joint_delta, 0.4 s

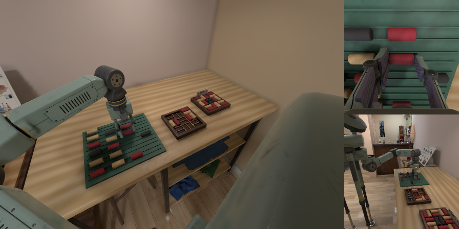R joints -31 103 80 107 74 96 116, 649 -196 40, 0 0 -100, -26 -97 0, 43. Torso joints 596. Base. Camera 217 -59 474, 55 -53 -65, -70 -72 0

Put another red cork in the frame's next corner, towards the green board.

R503511488490487511502495 B500500500
